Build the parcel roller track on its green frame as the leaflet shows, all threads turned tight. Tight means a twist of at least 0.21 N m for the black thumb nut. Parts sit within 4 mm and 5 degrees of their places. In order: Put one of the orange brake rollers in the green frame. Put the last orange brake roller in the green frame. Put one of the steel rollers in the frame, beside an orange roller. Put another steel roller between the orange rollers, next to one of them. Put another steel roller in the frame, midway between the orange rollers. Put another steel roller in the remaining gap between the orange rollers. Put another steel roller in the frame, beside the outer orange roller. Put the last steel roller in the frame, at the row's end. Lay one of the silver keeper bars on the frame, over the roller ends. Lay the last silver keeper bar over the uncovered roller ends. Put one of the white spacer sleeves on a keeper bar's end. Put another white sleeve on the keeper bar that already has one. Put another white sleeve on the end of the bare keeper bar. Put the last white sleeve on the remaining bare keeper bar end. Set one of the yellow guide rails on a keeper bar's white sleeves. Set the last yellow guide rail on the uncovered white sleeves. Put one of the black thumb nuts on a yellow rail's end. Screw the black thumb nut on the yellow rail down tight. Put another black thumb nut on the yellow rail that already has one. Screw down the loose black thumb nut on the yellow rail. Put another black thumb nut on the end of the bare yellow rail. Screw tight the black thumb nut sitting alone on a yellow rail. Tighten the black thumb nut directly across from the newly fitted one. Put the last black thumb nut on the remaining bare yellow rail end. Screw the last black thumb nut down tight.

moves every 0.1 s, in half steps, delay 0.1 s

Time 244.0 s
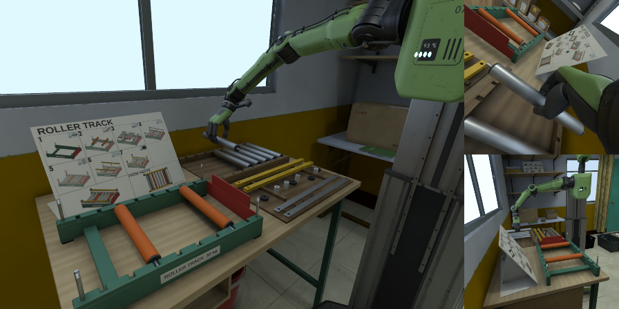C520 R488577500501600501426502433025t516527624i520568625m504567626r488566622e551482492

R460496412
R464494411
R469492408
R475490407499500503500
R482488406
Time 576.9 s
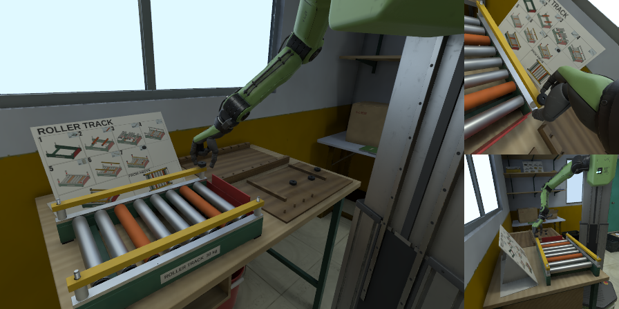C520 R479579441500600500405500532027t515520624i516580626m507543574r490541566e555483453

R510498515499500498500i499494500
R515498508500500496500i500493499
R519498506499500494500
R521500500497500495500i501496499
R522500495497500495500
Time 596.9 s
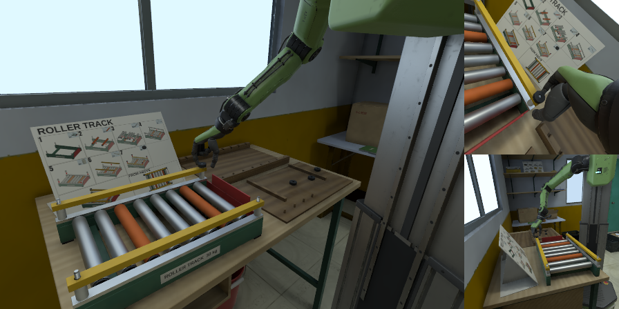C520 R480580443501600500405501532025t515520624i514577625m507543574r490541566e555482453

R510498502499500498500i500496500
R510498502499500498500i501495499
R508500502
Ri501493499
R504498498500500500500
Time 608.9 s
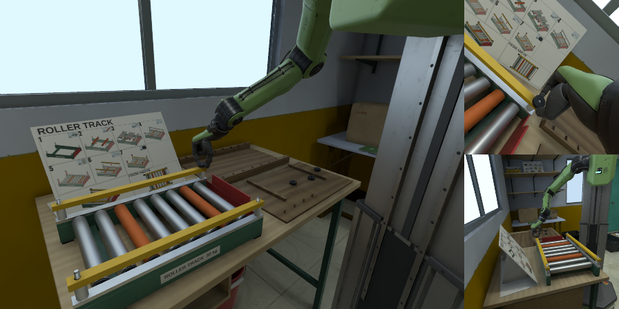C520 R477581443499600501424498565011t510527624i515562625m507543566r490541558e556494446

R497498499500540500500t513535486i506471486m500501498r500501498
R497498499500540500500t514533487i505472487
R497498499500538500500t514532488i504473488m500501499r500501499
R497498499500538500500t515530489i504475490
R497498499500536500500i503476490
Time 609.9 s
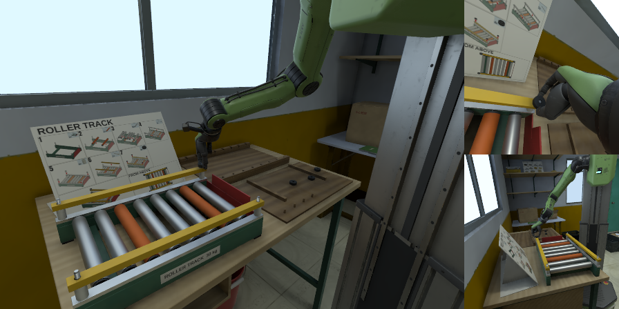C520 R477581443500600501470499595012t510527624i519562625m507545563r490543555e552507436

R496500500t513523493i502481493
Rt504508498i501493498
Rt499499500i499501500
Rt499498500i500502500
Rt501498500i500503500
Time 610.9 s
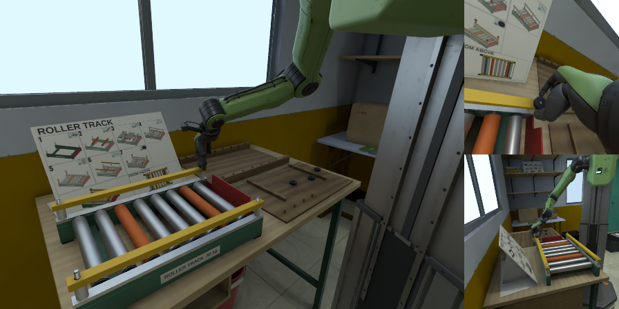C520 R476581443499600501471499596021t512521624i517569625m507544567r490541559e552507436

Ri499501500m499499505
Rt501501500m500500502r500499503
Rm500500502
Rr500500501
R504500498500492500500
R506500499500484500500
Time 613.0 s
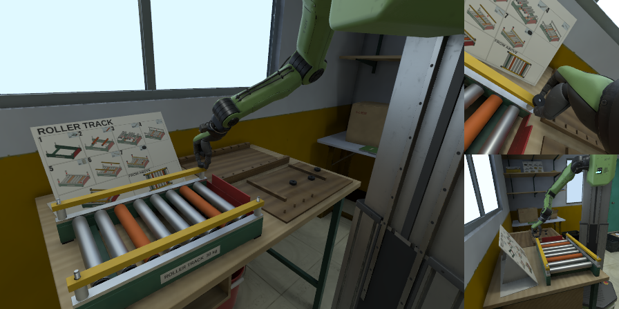C520 R477581443500600501435499576012t515527624i516565624m506544572r490541564e556498443

R497498499500502500500t503528490i504475490m500500497r500500497
R497498499500514500500t502519495i503483495m500500497
R497498499500526500500m500500497r500500497
R497498499500534500500t503523493i503480493m500500497
R497500499500538500500t504527491i503476491m500500497r500501497
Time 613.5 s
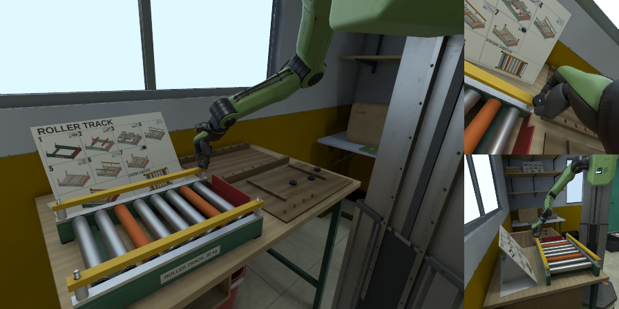C520 R477581443500600501446499584012t514527624i516565625m506544567r490541559e556500441

R497500499500538500500t506530489i504474489m500500497
R498498501500538500500t508533487i504471487r500501498
R498498501500538500500t511534486i506470486m500501498r500501499
R498498501502538499500t513534485
R498498501502538499500t514535485r500501499
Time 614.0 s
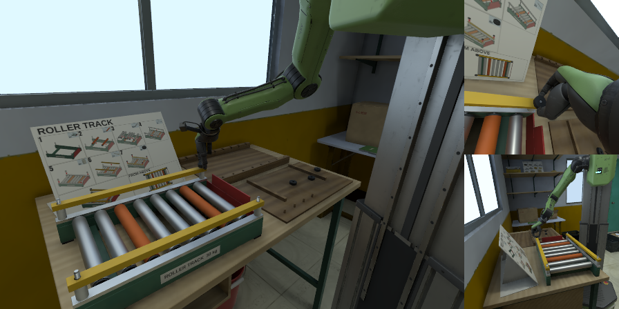C520 R476581443500600501479499598011t507528623i517563625m506544563r490542556e551508435

R500498500503538501500
R502498499503540501500t518534486i504472487
R502498499504538500500
R502498499504534498500t521533486i503474488
R500498500504530498500t522532487
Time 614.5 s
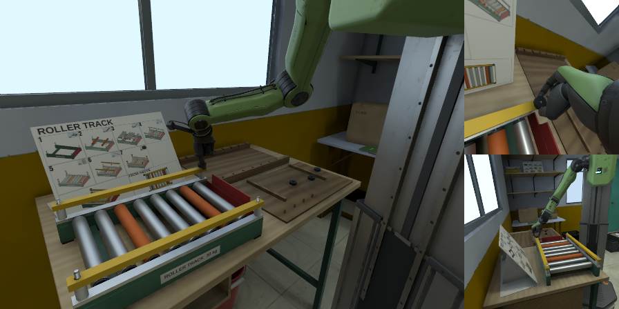C520 R476581443500600503513497599009t504529623i519562624m506545563r490543556e545514429

R500498500502518499500
Rt523532486
Rt524533486
hold
Rt516526492i500478491
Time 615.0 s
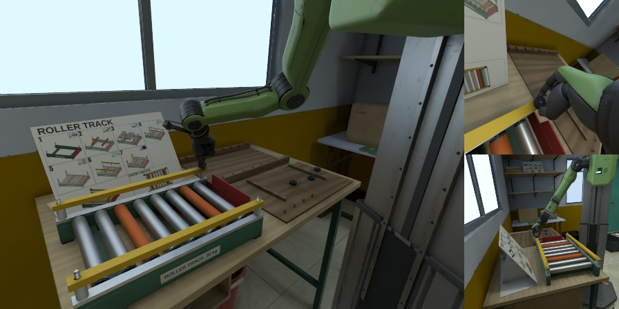C520 R477581443501600504523496597009t505529623i519562624m506545563r490543556e541515427

Rt507509499i500493498
Rt500499500i501500500
Rt501499500i501502500
Rt501498499i500504500
Rt502497499i501504500
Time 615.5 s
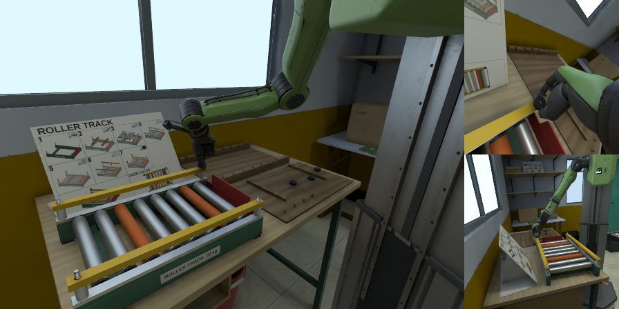C520 R477581443501600504524495597013t503526623i519564625m506545563r490543556e541515427

Rt501497500
Ri501500500
Rt504497501i498500500m500499504r500499504
Rt507499501i497502500m500498507r500499505
Rt508500501i497503500m500498507r500499506
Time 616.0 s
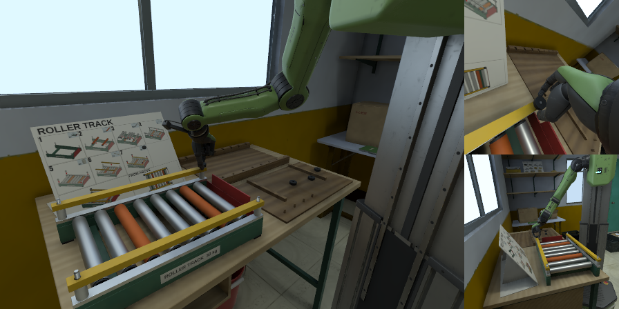C520 R477581443501600504524495597018t507522623i519567625m506544565r490542558e541515426

Ri497503501m500500506r500499505
Rt503501501m500501504r500499505
Ri499501500r500499503
R504500498498492501500
R505500497498482501500t501501500
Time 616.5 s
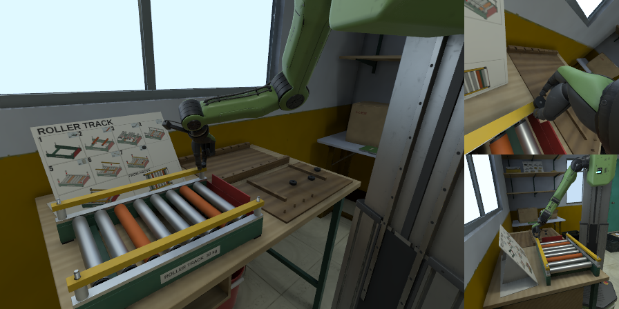C520 R477581443501600504523496597020t514522624i515570625m506543573r490540565e541515426

R504500500498474501500
R502500499498470501500
R500500500498468501500
R500500500498468501500
R499500498497468499500m500500501
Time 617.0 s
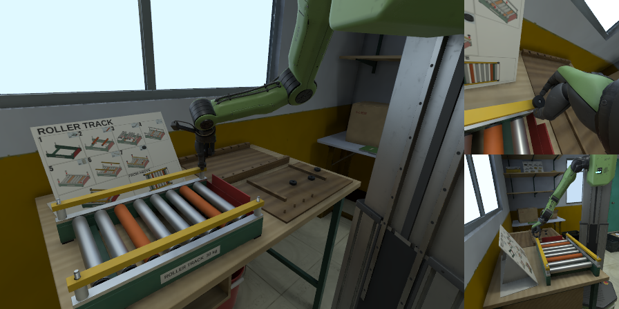C520 R477581443500600502497498600019t514523624i515571625m506544573r490540565e547512431

R499500498499468498500t501500500r500500501
R500500500500468500500
R500500500498466501500
R500500500498466501500
R502500499500468500500
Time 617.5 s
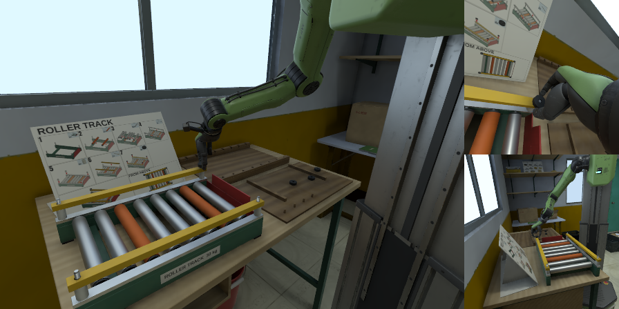C520 R477581443500600501466499594019t515523624i515571625m506543574r490540566e553506436

R500500500500472500500
R499500498500478500500
R499500498500488500500
hold
hold
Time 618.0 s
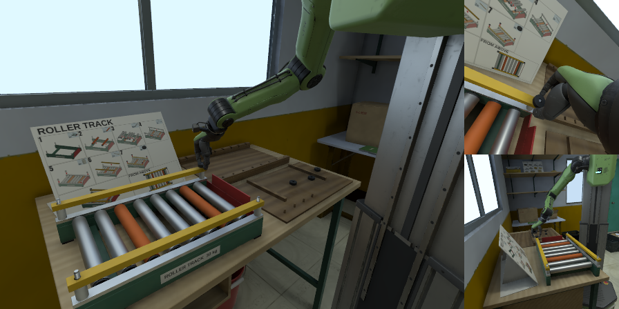C520 R477581443500600501449499586019t515523624i515571625m506543574r490540566e555502440

Rt500504500i500497500
Rt500505500i500490500
Rt500505500i500491500
Rt500499500i500498500
Rt501514496i502489496m500500499r500500499
Rt503528490i504476490m500500497r500500497
Rt504537484i506467484
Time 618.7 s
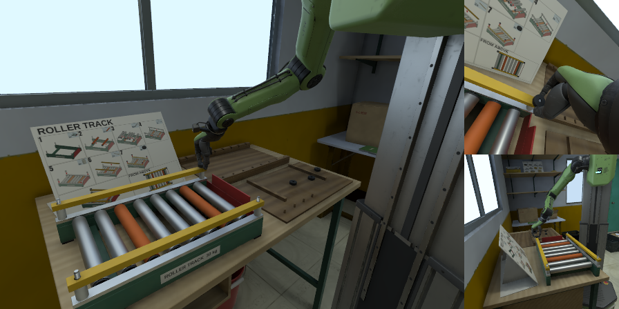C520 R477581443500600501449499586013t515526624i516565625m506544574r490540566e555501440

R499498498500510500500t504535485m500500497r500500497
R497498499500522500500t504532488i505470487m500500497r500500497
R496498497500530500500t504526491i504475491m500500497r500500497
R496498497501532502500t506530488i504473488m500500497r500500497
R497498499501534502500t509533486i506470486m500500497r500501497
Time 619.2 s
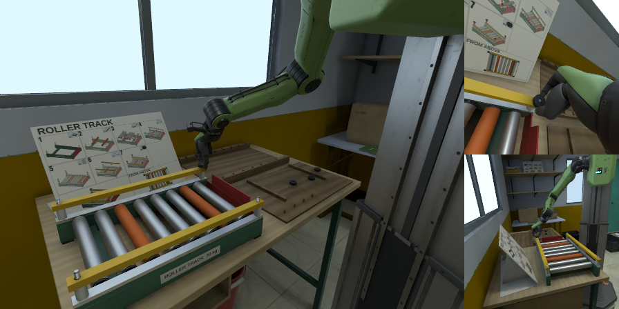C520 R477581442500600501464499593011t510528624i515564625m507544569r490540560e554505438

R497498499500534500500t511534486m500500497
R497498499500534500500t512534486i504470486m500500497r500501498
R497498499502534499500t514534486m500500497r500501498
R500498500502534499500
R500498500503534501500t515533487i504472487m500501499r500501499
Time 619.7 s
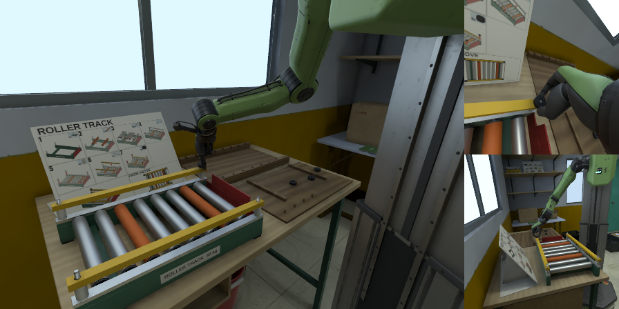C520 R477581442500600502494498600010t507528623i517563625m507544564r490542557e549511432

R500498500503534501500t517532488i504473488m500501499
R499498498504534498500
R499498498504534498500t520531488i503474489
R499498498504534500500t521531488i504476490
R501498497504532500500t522530489i504477491
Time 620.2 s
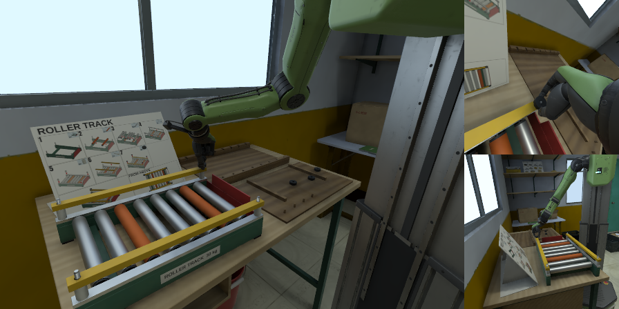C520 R477581443501600504525496597010t505528623i517562625m507545562r490543556e542515427

R499498498504526498500t522530489
R500498500t523529489
R495498503500506500500t521531487i498472487
R493500504t521534484i499468483
Rt521536483
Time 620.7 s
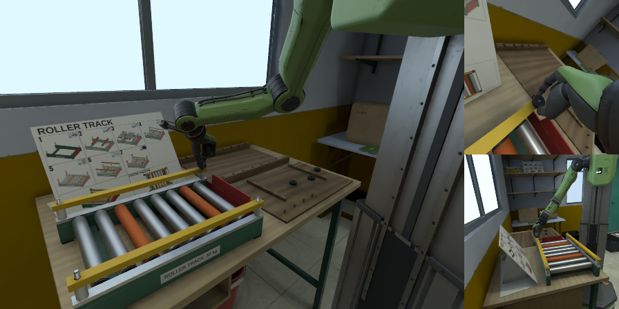C520 R477581442503600506539493592010t508529623i521563625m507545562r490543556e537517424

R500500500500500500500t522535484i502469485
Ri505472487
hold
Rt520536484i505474488
hold
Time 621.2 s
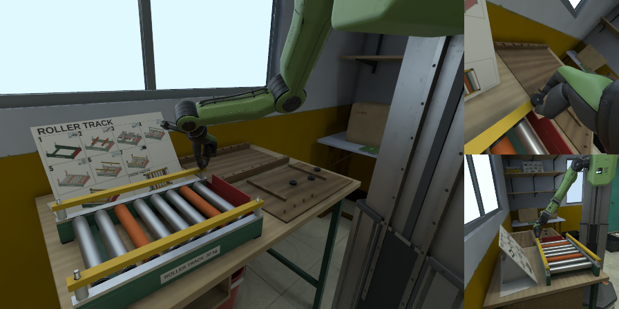C520 R479581441504600506538493592009t515530624i515562624m507545562r490543556e538517424

Rt515533484i505474488
Ri504472487
Rt509519493i501484494
Rt501502500i501499500
Rt500499500i501502500
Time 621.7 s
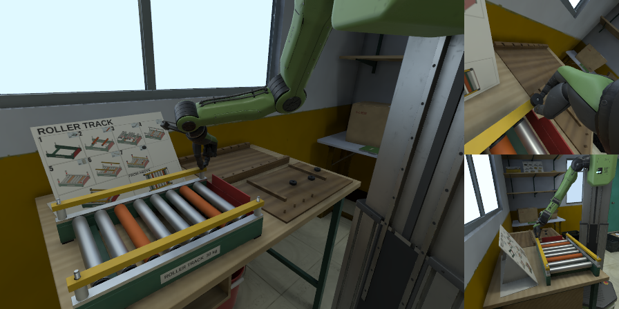C520 R479581442504600506539493592009t514529624i515562624m507545562r490543556e538517424

Rt502498500i501503500
Rt503498500i501503500
Rt504495500i501504500m500499502r500499502
Ri500505500m500499506r500499505
Ri499504500m500500507r500498506
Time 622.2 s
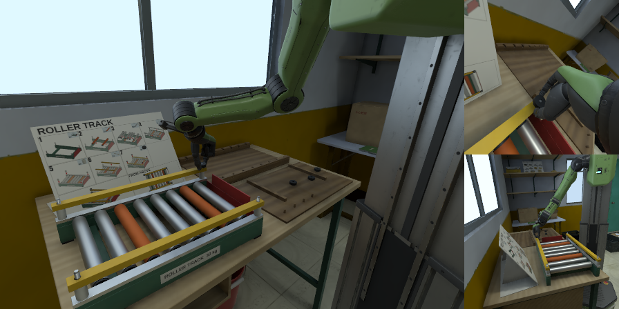C520 R477581442503600506539493592018t514523624i517568625m507544564r490542557e537517424

Ri498501500m500500506r500498506
Rt501499501m500500506r500499505
Rt501500501
hold
hold
R498488501502500499500
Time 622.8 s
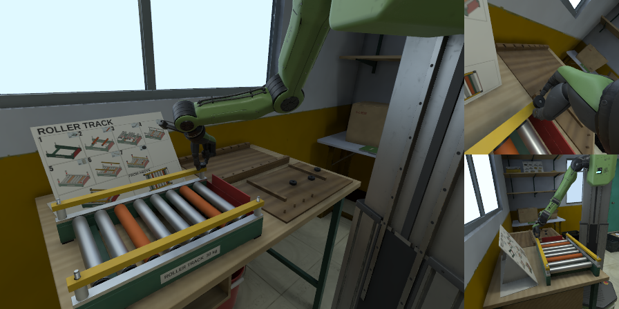C520 R477581442503600506539493592020t516522625i515571625m507544573r490540566e537517424

R496474502504500500500t500496500i500504500
R496464502504500500500
R500464500505500497500t499497500
R500478500
R499492498
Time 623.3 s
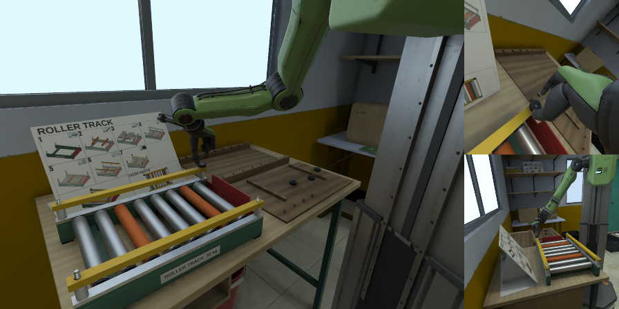C520 R477574443504600509539490592026t516518625i515574625m507544574r490540566e537516426

hold
hold
B499500500
B493500496
B482500490
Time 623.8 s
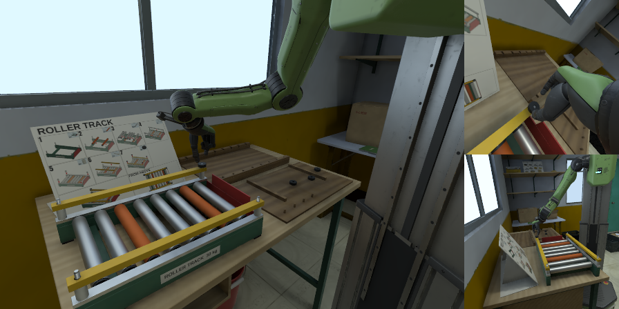C520 R477573443504599509539490592026t515518625i515575625m507544574r490540566e537515426

B468500483
R510498502 B456501478
B447501472
R507498501 B442502470
B438502468
